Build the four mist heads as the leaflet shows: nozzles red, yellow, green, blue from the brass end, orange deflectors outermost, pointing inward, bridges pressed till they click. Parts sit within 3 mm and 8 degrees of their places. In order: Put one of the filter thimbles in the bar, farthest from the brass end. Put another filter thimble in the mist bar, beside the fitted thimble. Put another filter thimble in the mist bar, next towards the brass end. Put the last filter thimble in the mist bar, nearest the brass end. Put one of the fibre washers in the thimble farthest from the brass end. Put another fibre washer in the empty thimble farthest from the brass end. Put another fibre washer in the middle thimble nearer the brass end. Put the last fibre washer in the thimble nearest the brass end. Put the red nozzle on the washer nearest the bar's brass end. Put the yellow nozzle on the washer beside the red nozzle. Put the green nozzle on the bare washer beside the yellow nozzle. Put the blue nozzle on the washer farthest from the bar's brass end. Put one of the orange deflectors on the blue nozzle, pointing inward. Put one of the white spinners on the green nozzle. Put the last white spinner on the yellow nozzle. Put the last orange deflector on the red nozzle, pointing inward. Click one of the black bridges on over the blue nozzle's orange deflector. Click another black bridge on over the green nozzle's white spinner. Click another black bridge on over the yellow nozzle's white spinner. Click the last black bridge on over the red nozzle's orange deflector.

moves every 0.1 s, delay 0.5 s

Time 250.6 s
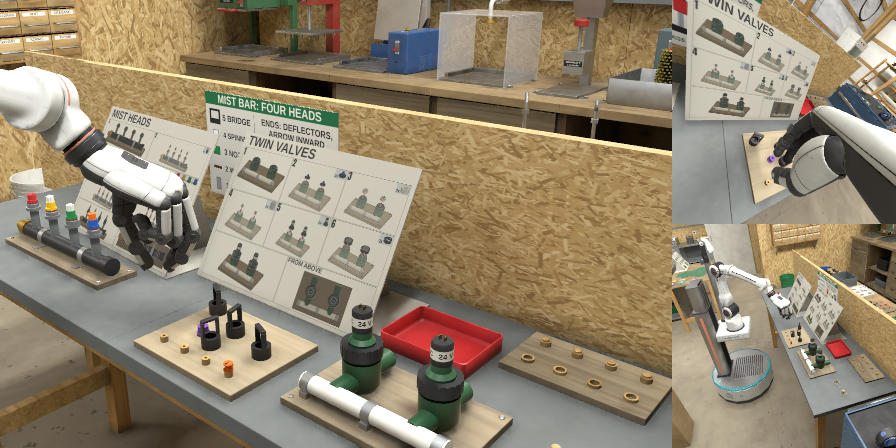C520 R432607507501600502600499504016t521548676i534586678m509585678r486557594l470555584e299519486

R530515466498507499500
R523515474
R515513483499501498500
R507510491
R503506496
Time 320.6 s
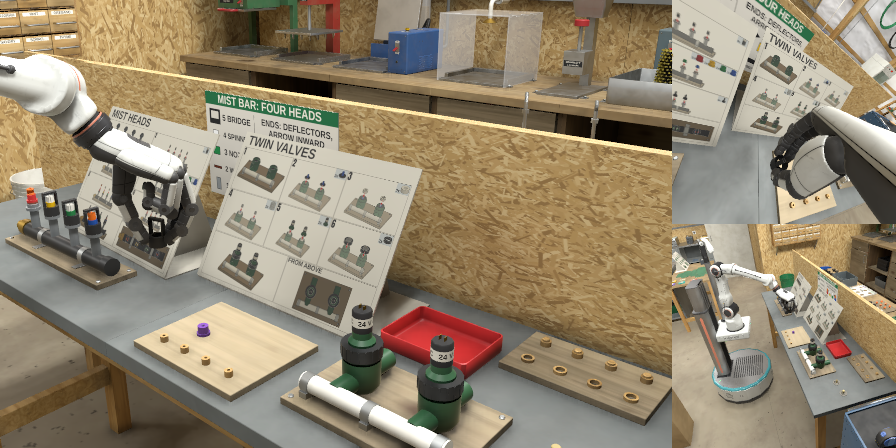C520 R418604538501600499592499539021t521545676i533586678m509587678r486561580l469559573e294519485

R464492532501482501500
R463493532501481502500
R463493533501481502500
R463494533502482502500
R463495533502482502500
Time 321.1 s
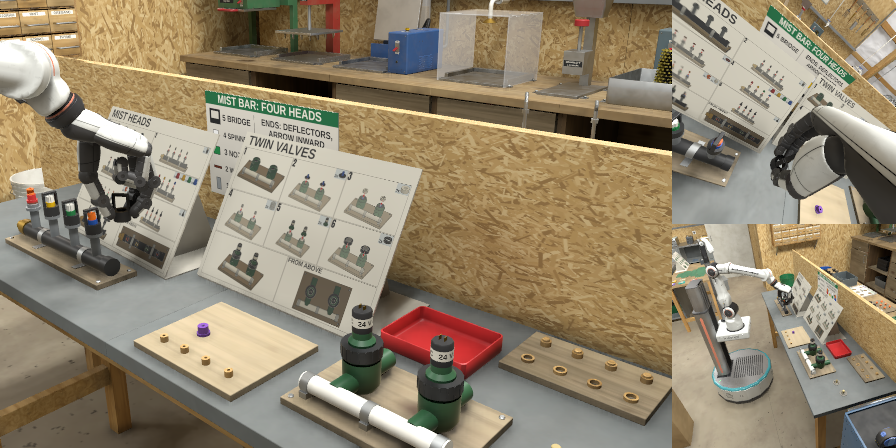C520 R398599556500600499573500568021t521545676i533586678m509587678r486561580l469559573e288520480

R463495532501481501500
R463495533501481501500
R462496533501482502500
R462498533501482502500m498484493
R462499533501482501500
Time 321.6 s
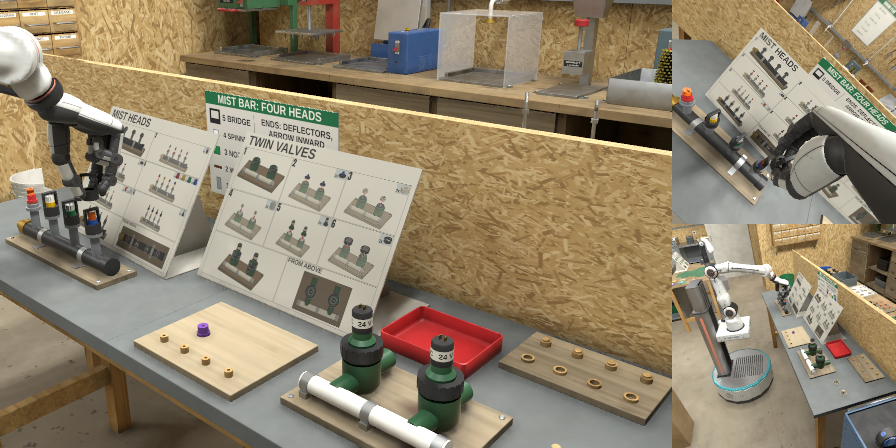C520 R378596574500600499546501589021t521545676i533586678m509587678r486561580l469559573e289520478

R461500535501483502500
R461502535502486502500
R462505533502490501500
R465508530501494501500
R474511523501497501500
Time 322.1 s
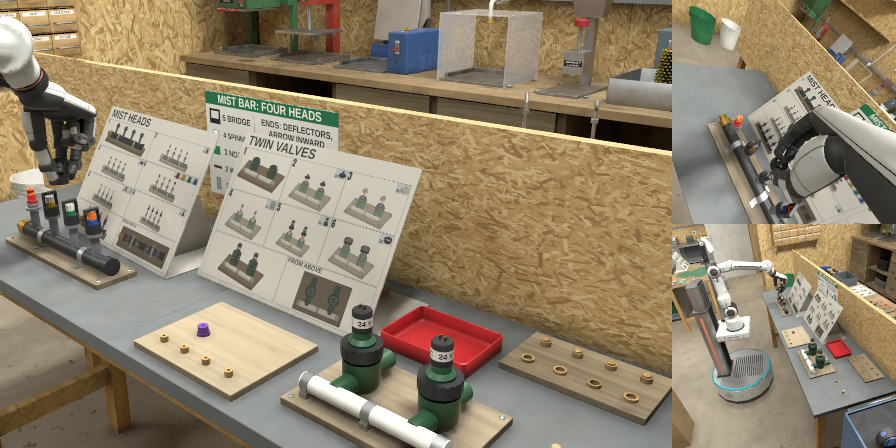C520 R358594593500600499513501599020t521545676i533586678m508587678r486561580l469559573e294519481

R483514515
R492511507
R497507502
Rt502526491i499488496m500487494r499501499l500500499
R500501499501500501500t501520494i499491497m501490495
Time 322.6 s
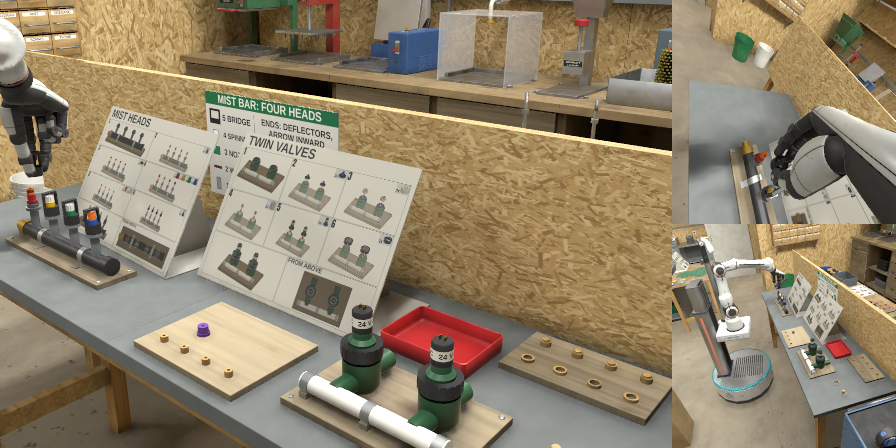C520 R339596611500600498493502600020t521545676i533586678m508586678r486561580l469559573e300519488

hold
hold
Rt501520494
hold
R501499498
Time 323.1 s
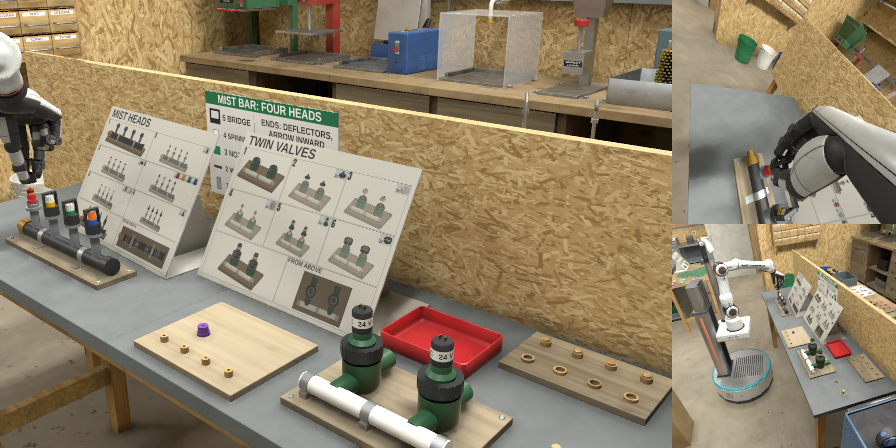C520 R335601614500600499492500600020t521545676i534586678m508586678r486561580l469559572e300519489

hold
hold
hold
hold
hold
hold
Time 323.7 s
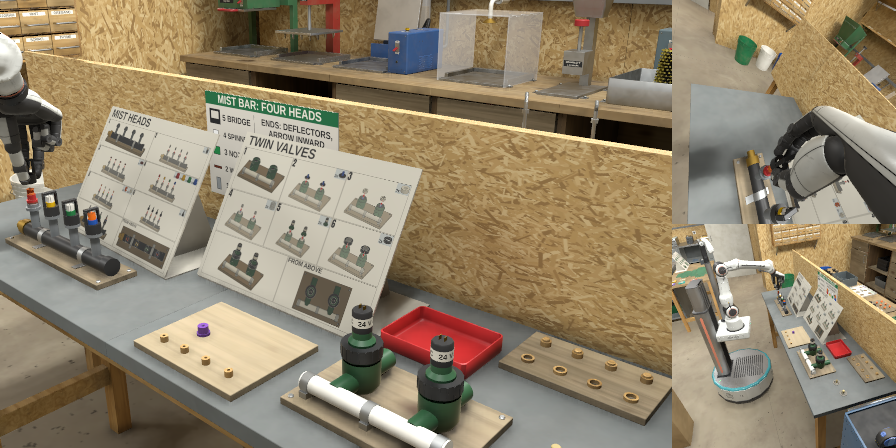C520 R335601614499600500492500600021t521545676i534586678m509587678r485561579l468559572e300519489

R500505499
R500512499
R500515499500501500500
R500514499500502500500
R500511499501502500500
R500510498501502500500
R501507499
R500506499
R500505499
